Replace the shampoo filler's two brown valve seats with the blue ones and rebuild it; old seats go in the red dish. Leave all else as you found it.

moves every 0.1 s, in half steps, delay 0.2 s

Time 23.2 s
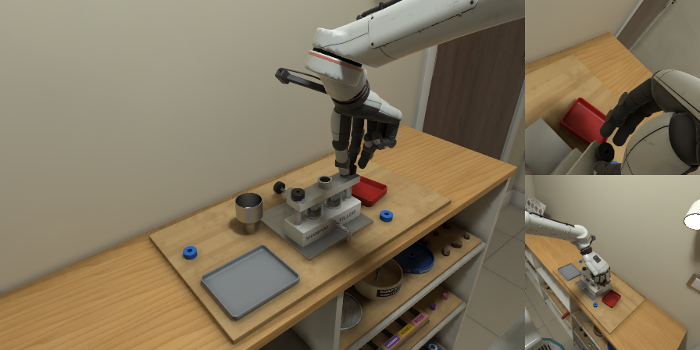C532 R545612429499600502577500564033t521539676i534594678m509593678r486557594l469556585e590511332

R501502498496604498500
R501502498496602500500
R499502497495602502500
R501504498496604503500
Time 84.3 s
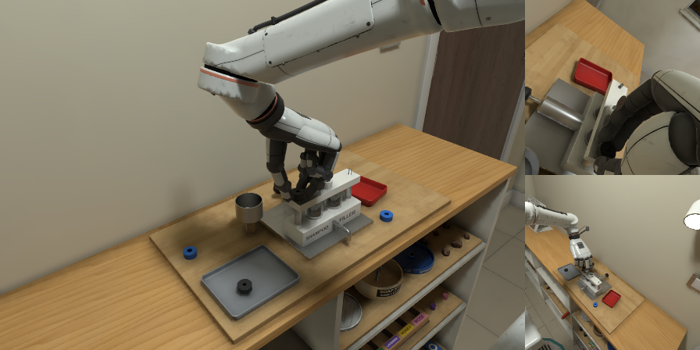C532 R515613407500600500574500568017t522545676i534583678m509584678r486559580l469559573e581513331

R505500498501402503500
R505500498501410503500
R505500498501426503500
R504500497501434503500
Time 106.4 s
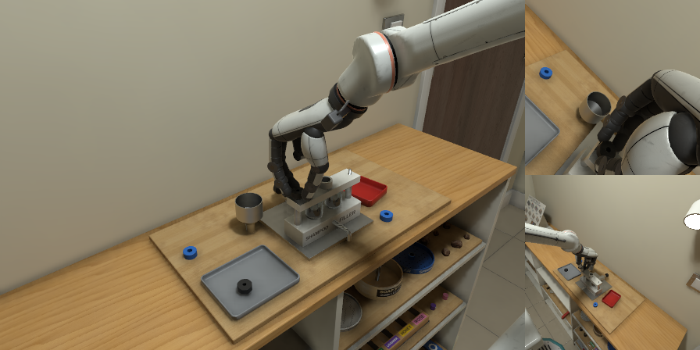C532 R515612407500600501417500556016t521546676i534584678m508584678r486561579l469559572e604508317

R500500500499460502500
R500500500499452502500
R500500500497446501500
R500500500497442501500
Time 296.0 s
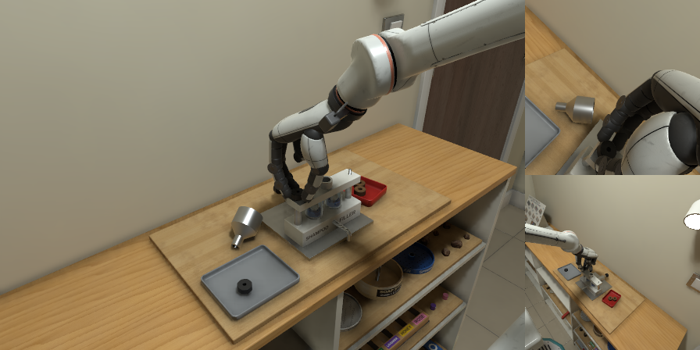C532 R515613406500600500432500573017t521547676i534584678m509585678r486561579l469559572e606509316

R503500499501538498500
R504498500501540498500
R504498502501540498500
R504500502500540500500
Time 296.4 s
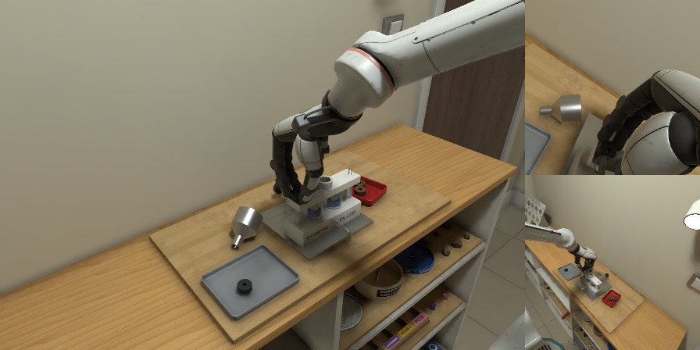C532 R515613406500600500452500587016t521547676i534584678m509585678r486561579l469559572e606509316

R504498502500544500500
R504498502501560498500
R504498502501578498500
R504498502501590498500
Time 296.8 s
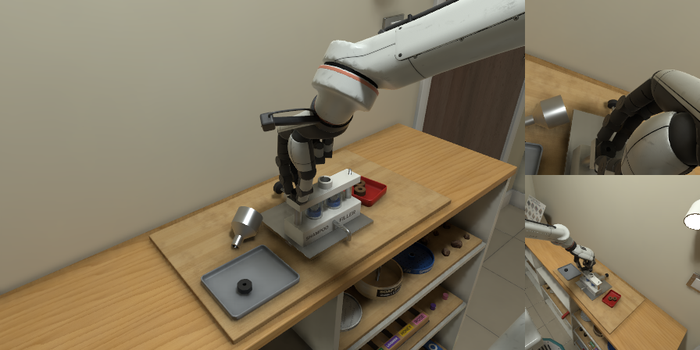C532 R515613406499600500483500599017t522546676i534584678m509584677r486561579l469559572e602509319

R504498502499598497500
R504498502499602497500
R504498500499604497500
R504498500496604498500
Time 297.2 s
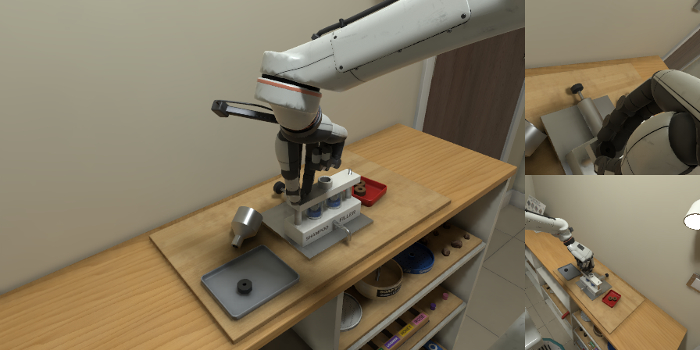C532 R515613407499600501551500586017t522546676i534583677m509584677r486561579l469559572e584512329

R504498500496606498500
R504498500498608499500
R503498499497608501500t503519495i498494498
R504498497497608501500
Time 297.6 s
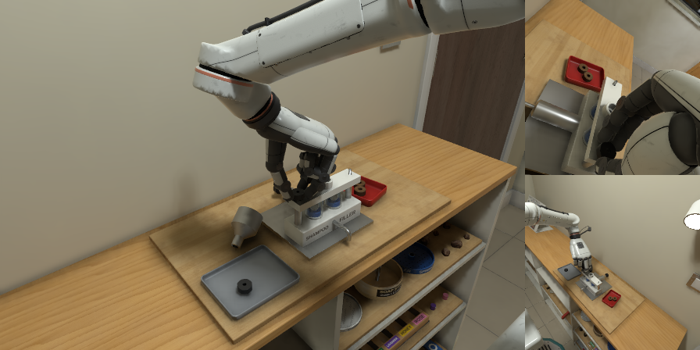C532 R515613407500600502599499513017t518545676i534582677m509584677r486561579l469559572e566521342

R504498497496608503500t507518495
R502498496496606503500
R502498501496602503500t511519495
R504498502496582503500
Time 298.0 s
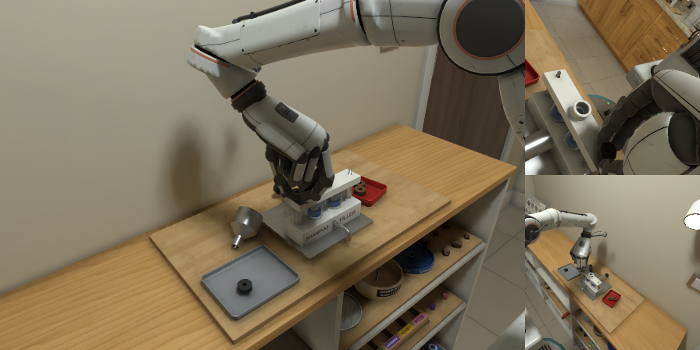C532 R515613407501600502577500437016t514546676i534583677m509584677r486561579l469559572e561529355

R503498499496542503500t512518495
hold
Rt513518495m499490496
hold
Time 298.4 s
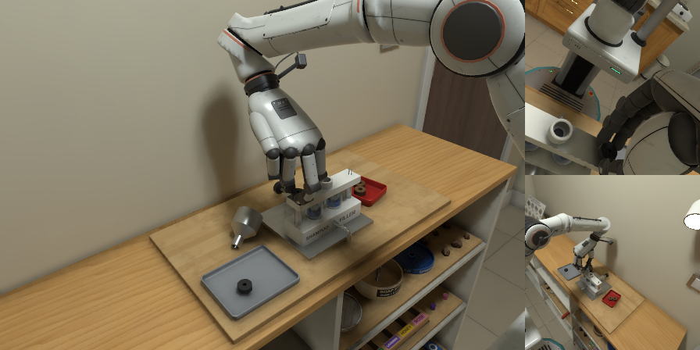C532 R515613407502600500549499413016t515546676i534582677m509585677r486561579l469559572e563530360

R501498498500502504500t508510498i499497499m500495498
Rt500501500i500499500m500499500
Rt499499500i500501500m500501500
Rt500499500i500502500m500501500
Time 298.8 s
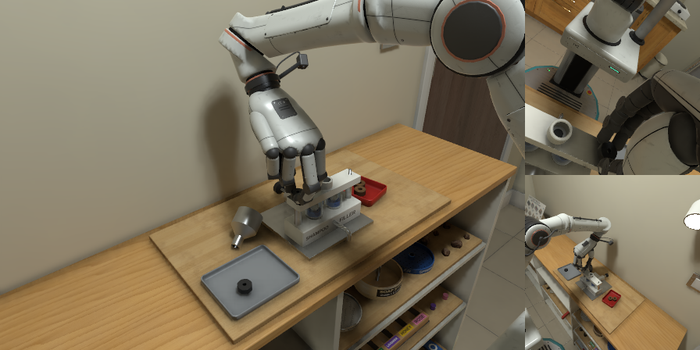C532 R515613407501600501549500413017t515546676i534582677m509586678r486561579l469559572e564530359

R499498497t501498500i500503500m500502500
R501496498t501498500i500503500m500503500
R501494498500496500500t503492500i500510500m500508500r500499502l500499502
R503488499500490500500t504490500i500516500m500511500r500497509l501497508
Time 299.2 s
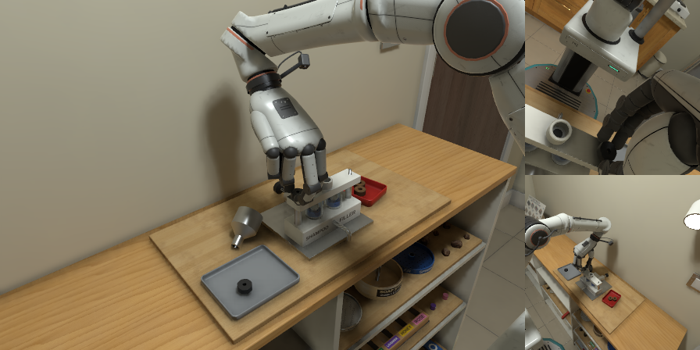C532 R515613407500600500548500412022t515543676i535586678m509588678r486561579l469559572e564530359

R501480498499480502500t504492500i499512500m500509500r500499507l501498505
R502470501500466500500t503496500r500499504l502497505
R496474494500456500500t502499500i499500500r500497505l501498504
R486494479499450497500r500497505l501498504
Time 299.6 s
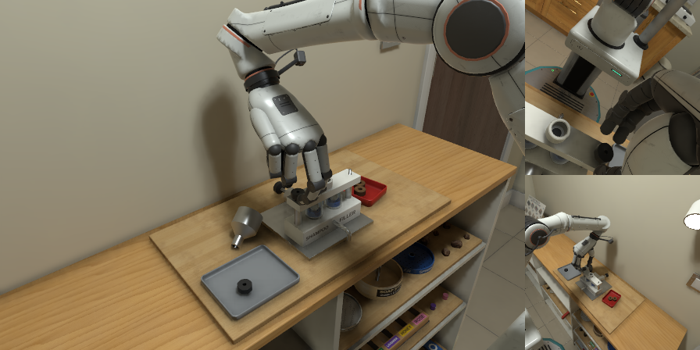C532 R515610407500600500558500419044t519534676i534600678m509599678r486559587l469557578e563529358

R477512466499442497500r500499506
R467524456501428498500t501500500r500500502l500500502
R465530450501420498500r500501502l500501502
R463532449501418498500
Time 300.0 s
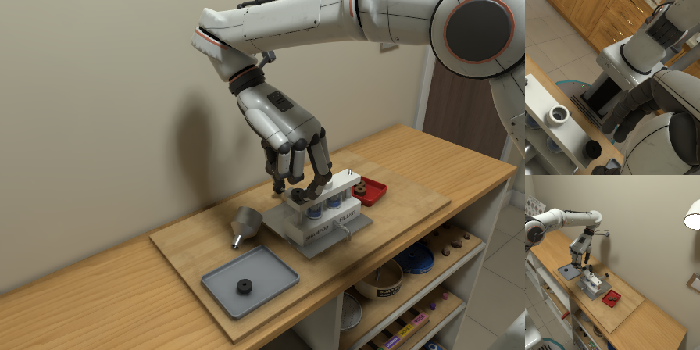C532 R511610402500600499586499450045t521533676i533599678m509599678r486556593l470554582e559528350

R463534449500418500500
R465532450500418500500
R467534451500418500500
R467534451499418502500
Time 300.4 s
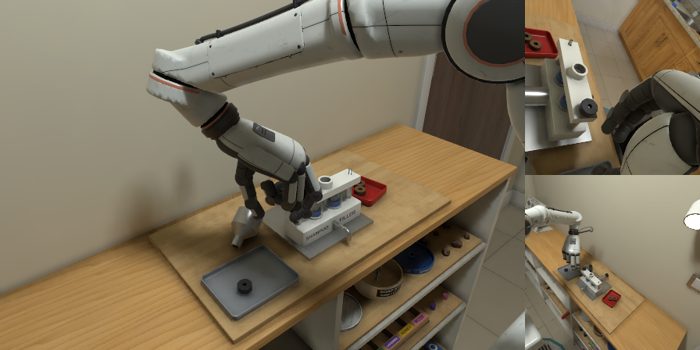C532 R501618390502600500598498519045t521533676i533599678m509599678r486557594l470555584e558524338

R468534452499418502500
R467536454499418502500
R470534458499424502500
R476530463499438502500
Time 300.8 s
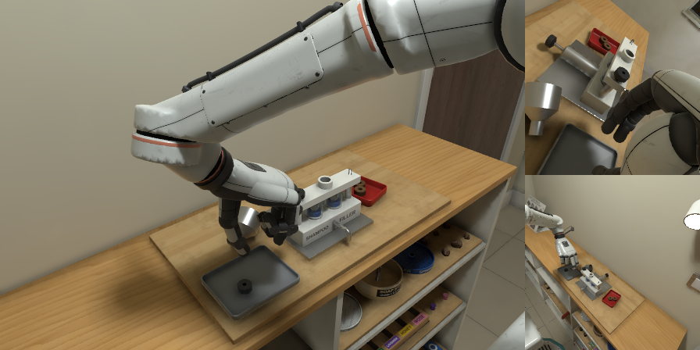C532 R494626381502600500573498568045t521533676i533599678m509599678r486557594l470555584e563519328

R484522474501454503500
R490516484500468504500
R496508494498482504500
hold
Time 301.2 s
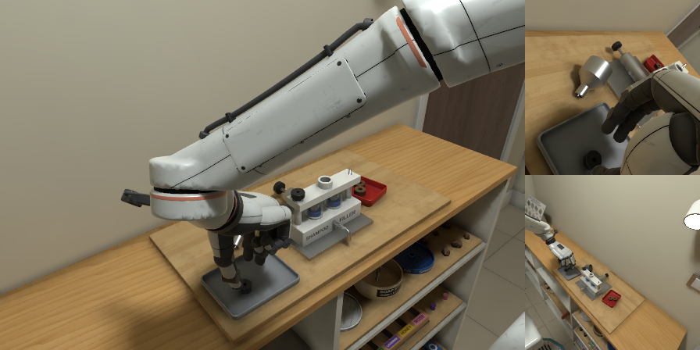C532 R488632373502600501536498593045t521533676i533599678m509599678r486557594l470555584e568516324

hold
hold
hold
hold
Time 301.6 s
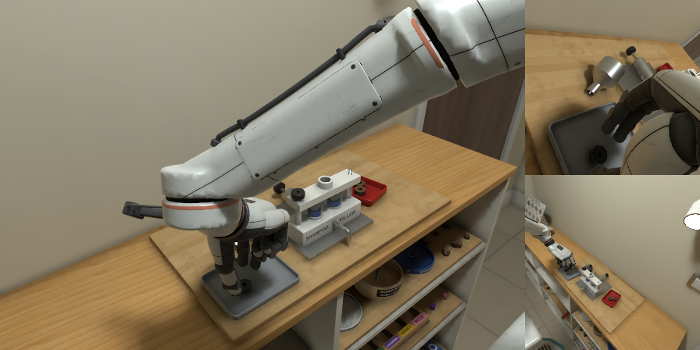C532 R488633373501600501532499595045t521533676i533599678m509599678r486557594l470555584e569516324

hold
R504500502
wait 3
R502510501t500504500i500497500m500495500
R502524501
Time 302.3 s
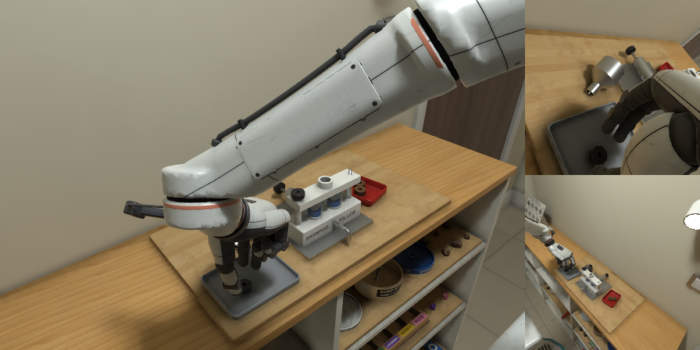C532 R488633373501600501532499595045t521533676i533599678m509599678r486557594l470555584e569516324

R503528499i500497500m500495500
R503520499t500503500i500497500m500495500
R504512500t500503500i500497500m500495500
R502506501t500503500i500497500m500495500
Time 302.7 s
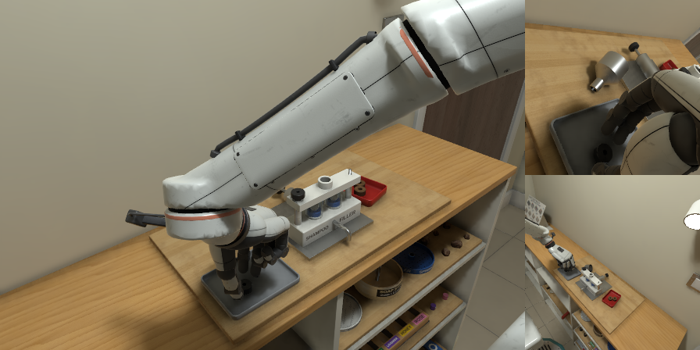C532 R488639373501600500532499595035t521538676i533596678m509593678r486557594l470555584e566517324

Rt500503500i500497500m500495500
Rt500503500i500497500m500495500
Rt500503500i500497500m500495500
Rt500504500i500497500m500495500
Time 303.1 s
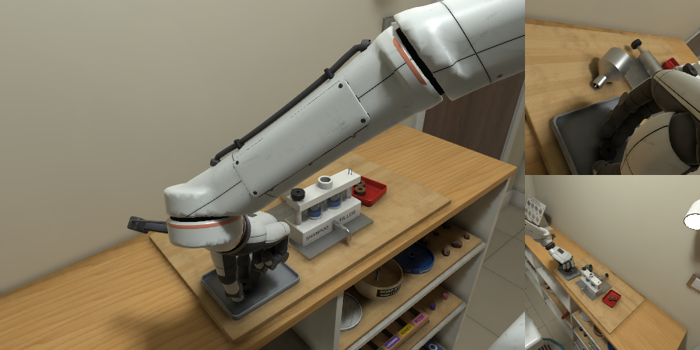C532 R488640373501600501532499595027t522541676i533592678m509586678r486557594l470555584e566517324

Rt500499500i500497500m500499499
Ri500496500m500500499
hold
Ri500496500
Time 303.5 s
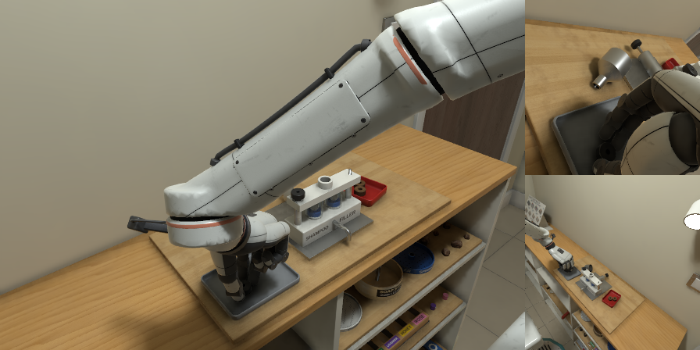C532 R488640373501600501532499595024t522541677i533588678m509585678r486557594l470555584e566517324

Ri500496500
hold
Ri500496500
R503494499i500496500
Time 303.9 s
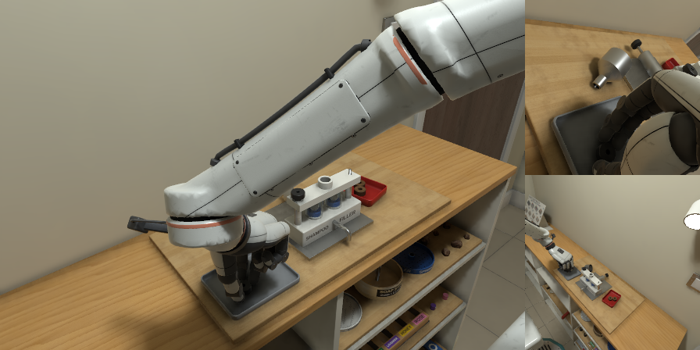C532 R488640373501600501532499595022t522540676i533583678m509585678r486557594l470555584e566517324

R503488499i500498500
R502480501t500507499m500498499r500500499
R504474502500496500500t501511498i499498499m500497499r500500496l501501496
R505462503500482500500
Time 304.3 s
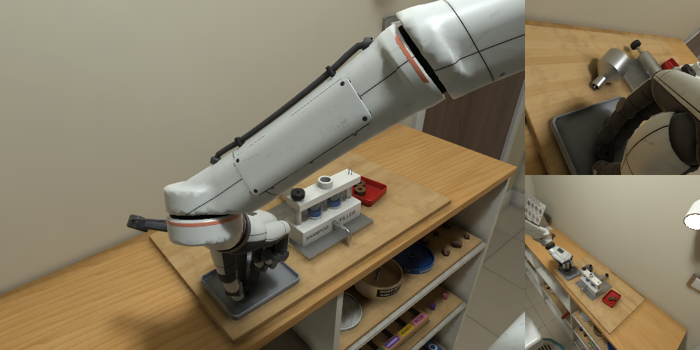C532 R488638373501600501532499595022t521540677i534581678m509585677r486557594l470555584e567517324

R509450505500464500500t501509498i499495498m500495499r500500496l501501496
R518436514502446501500t501510498i499493498m499494498r500500496l501501497
R527428525502434501500t501512497i499492497r500500496l501501497
R539430534500432500500t501514496m499494497r500501496l500501497
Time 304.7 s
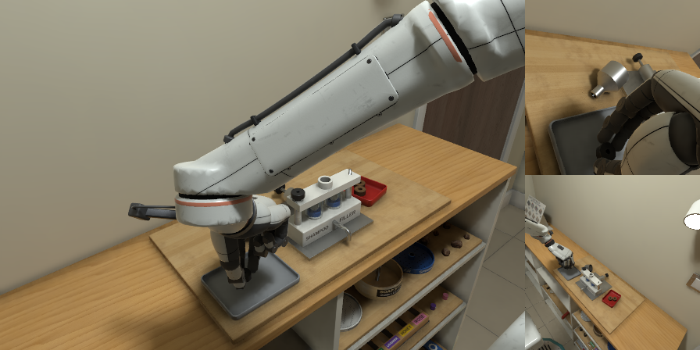C532 R489629374501600501513499599018t522543676i534582678m509584678r486557589l470556580e580512323

R544438541500430500500t501517495i498491497m500493497r500501496l500501497
R542454537499442502500t502518495m500493497r500501496l500501497
R535468532499456502500r499501496l500501497
R529476526502464501500l500501497
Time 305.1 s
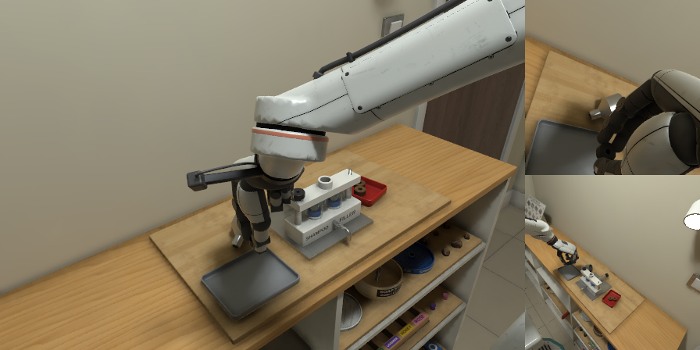C532 R498614383501600501458499591017t521544676i534582678m509583677r486558583l470558575e603508318

R527478525502466501500r499502498
R527480525499468502500
R527484525499470502500
R526486524500472500500i498490496r500502499
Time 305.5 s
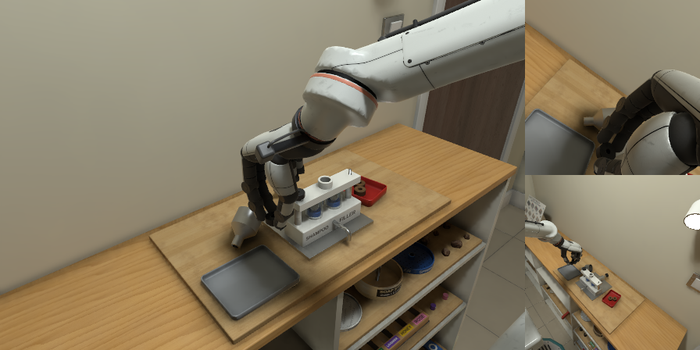C532 R503610387500600502437499578017t522544676i534582678m509583677r486559581l469559573e611509313

R524486524500472500500
R522486523500472500500
R525488522500472500500
R527490523500472500500
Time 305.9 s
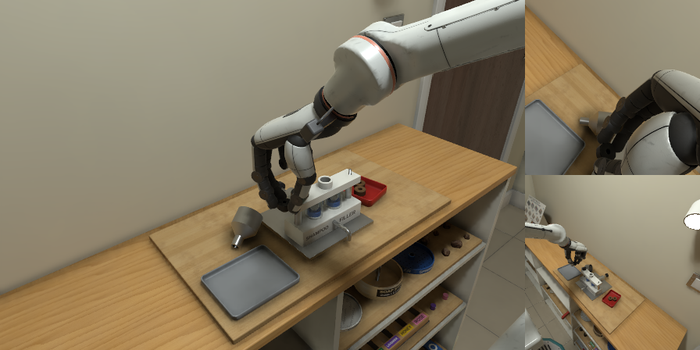C532 R508607393500600501422499562017t521544676i534581678m509583677r486561580l469559572e611509311

R527488525500470500500
R526490527500468500500
R526490527500468500500
R528490528500466500500
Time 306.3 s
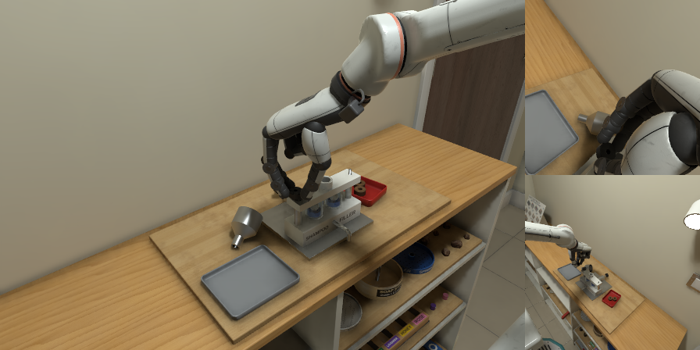C532 R514605399499600502409499541017t521544676i534581678m509583677r486561580l469559572e608509312

R536490534500458500500
R544492541500452500500
R548492547500448500500
R554494553499440497500
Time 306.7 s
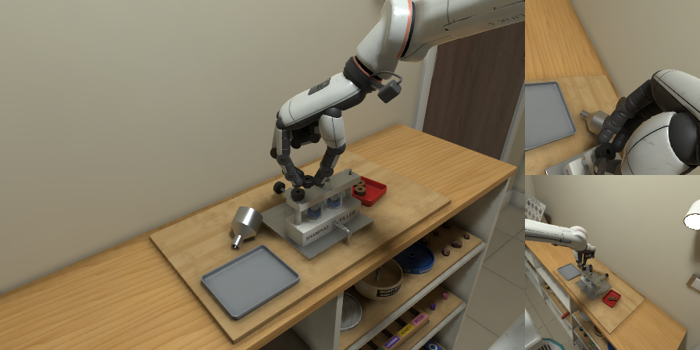C532 R522603406498600502401498511017t521544676i534581678m509583677r486561580l469559572e603509319

R558498557499434497500
R563506562499428497500
R565512565499424497500
R555520555498434495500
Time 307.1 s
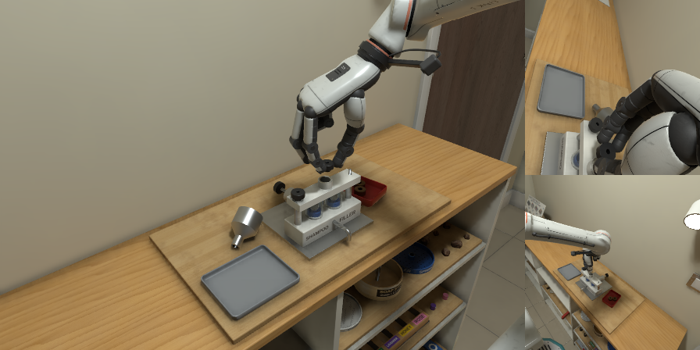C532 R532601416497600502405498468017t521544676i534581678m509583677r486561580l469559572e596512340

R544526541498448495500
R527526523498462495500
R513522509500476496500
R506514501500488496500
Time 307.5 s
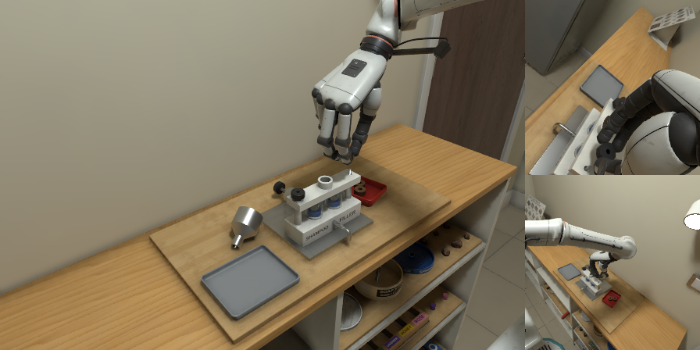C532 R544606428496600501431498428017t521544676i534581678m509583677r486561580l469559572e592519358

R503506499
Rt501512497i498493498m500495498
R501498498501500498500t501511497
R502498496
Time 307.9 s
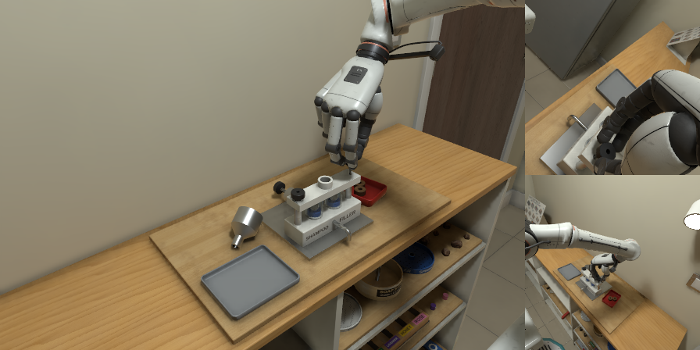C532 R544608428498600500434499424017t521544676i534581678m509583677r486561580l469559572e591520360

R502502496
R502508496499500502500
R502508496
R504506497
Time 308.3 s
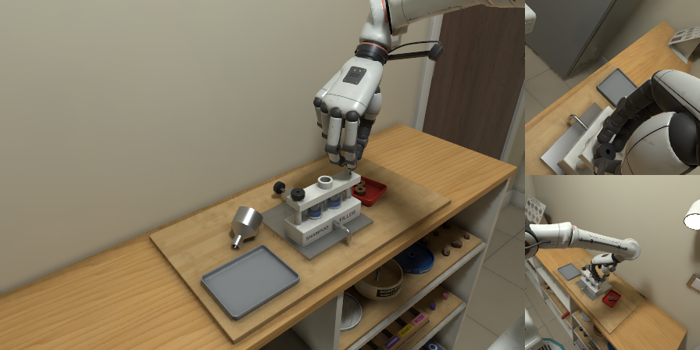C532 R544609428498600501435500424017t521544676i533582678m509583677r486561580l469559572e591520360

R504502497502500501500
R505500496
R504498497
R503498504
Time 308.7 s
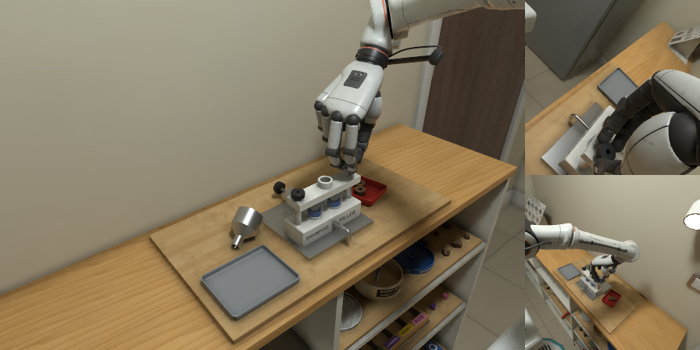C532 R544610428497600501435499424017t521544676i533582678m509583677r486561580l469559572e592520360

R498498504
R497500501t501512497i499492497
R497498496t501514496i499491497m500494498
R499498493t501513497i499492497m500495498
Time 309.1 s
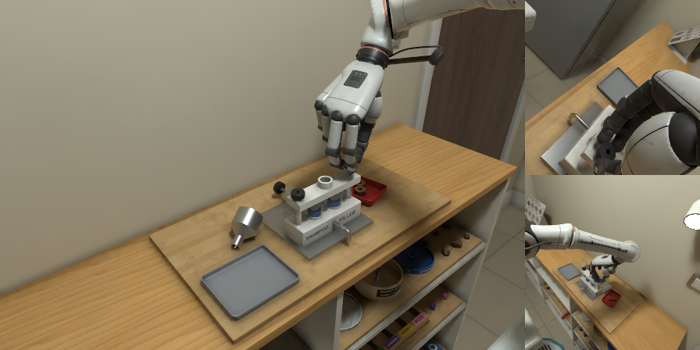C532 R544610428497600501435499424017t522544676i533582678m509583677r486561580l469559572e591520360

R503498495t501512497
R505500498i498493498
R504502500
R503504499
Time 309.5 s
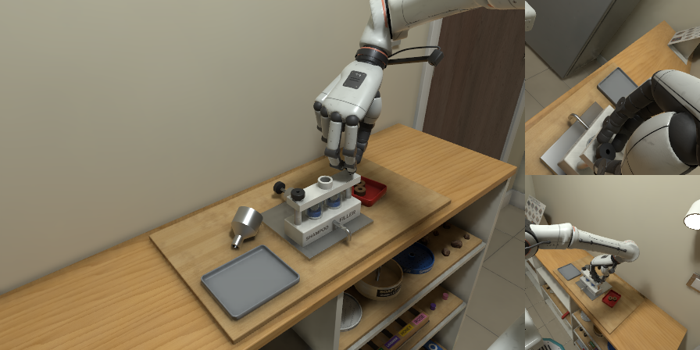C532 R544611428497600501435499424017t521543676i534581678m509583677r486561580l469559572e591520360

R501502498
hold
hold
hold
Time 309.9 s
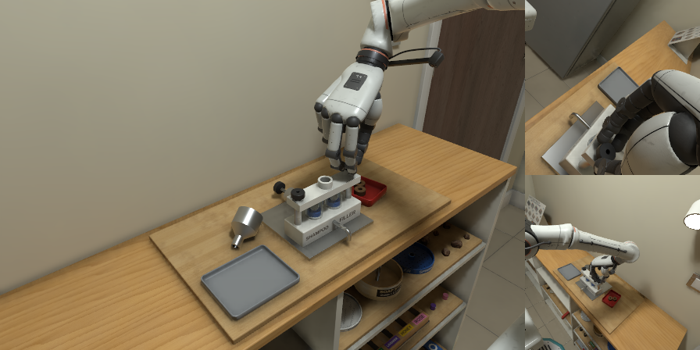C532 R544611428497600501435499424017t521543676i533581678m509583677r486561580l469559572e591520360

hold
R500498496
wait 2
R501500498
R501504498
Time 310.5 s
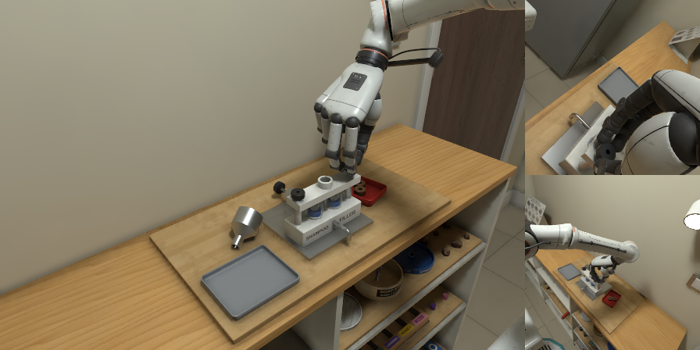C532 R544611428497600501435499424017t521543676i533581678m509583677r486561580l469559572e591520360

R501506498500504500500
R501502498500508500500t501513497
R501500498499516497500
R500500500498530495500t502512497
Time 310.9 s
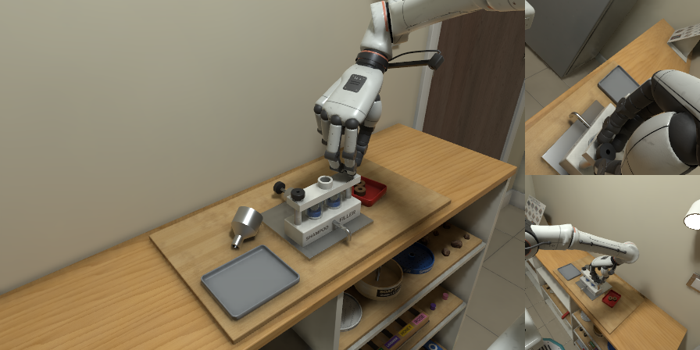C532 R544612428498600501432499426017t521543676i533581678m509582677r486561580l469559572e592520360

R501500498499558497500t502513496i499493497
R503500499501586498500t502515496i498492497m500495498
R504500497502598501500t502517496i498491497m500494498
R504500497504602502500t503518495m500493497
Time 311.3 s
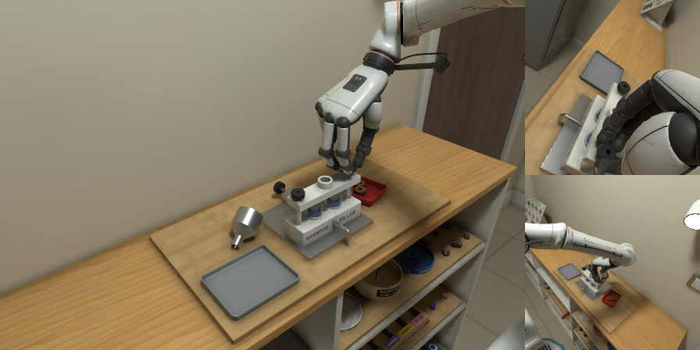C532 R544612428501600499408501461017t520544676i534581678m509583677r486561580l469559572e595515351

R504500497504592502500
R505500496504580500500t504517495
R505500496504572500500
R503500495504560500500
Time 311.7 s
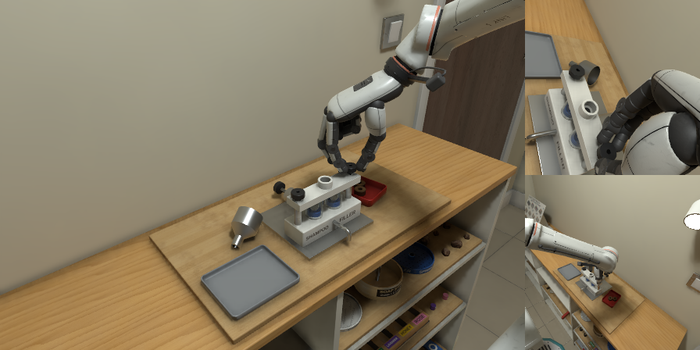C532 R544612428500600499404501529017t520544676i534581678m509583677r486561580l469559572e600510331

R503500495503550499500
R503502495501544498500
R505502496501544498500
R503502495501542498500
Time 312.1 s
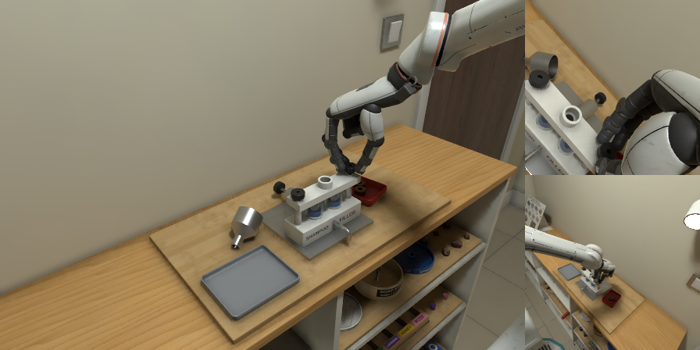C532 R544612428500600500424500565017t520545676i534581678m509584677r486561580l469559572e603509320

R503502495501536498500t504516496i498489496m499491497
R503502495501534498500
R503502495501534498500
R503502495499534497500
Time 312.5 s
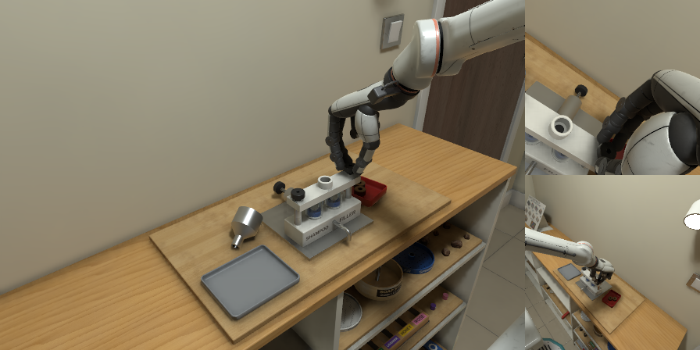C532 R544612428499600500450499586016t521545676i534582678m508584677r486561580l469559572e605509315

R503502495499534497500
R503502495499536497500
R503502495499538497500
R503502495499538497500
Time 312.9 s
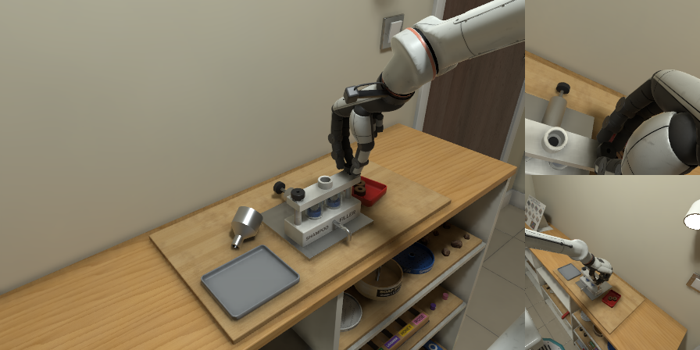C532 R544612428499600500471500596016t521545676i534582678m508584678r486561580l469559572e606509314

R503502495499538497500
R503502495499540497500
R503502495499556497500t503515496i497488495m500491496
R503502495499574497500
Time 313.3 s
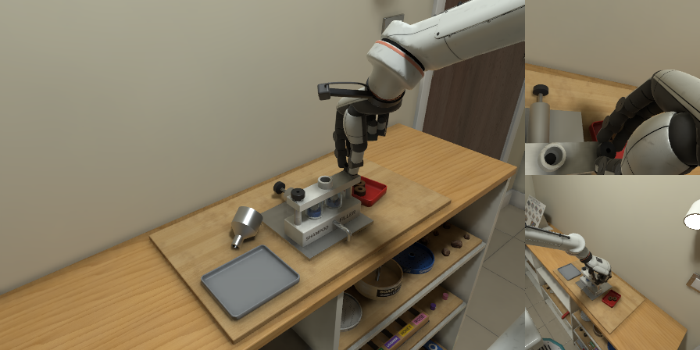C532 R544612428499600500506500600016t522546676i534583678m508584678r486561580l469559572e605509317

R502502496499586497500
R502502496499592497500
R502500496498596499500
R500500496496598498500
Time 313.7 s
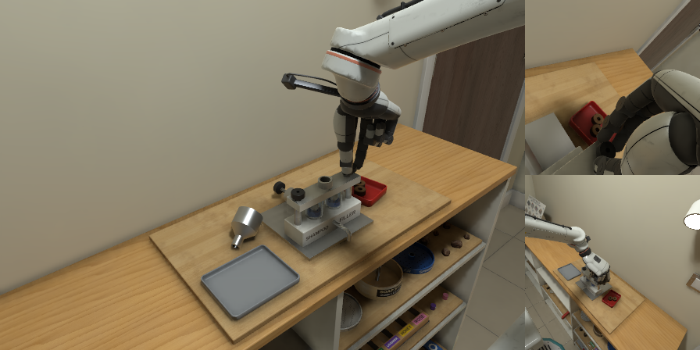C532 R544612428499600502567499575016t523545676i534583678m509583677r486561580l469559572e595509327

R500500496496600498500
R500500496496600498500
R500500496496602498500
R500500496497602501500
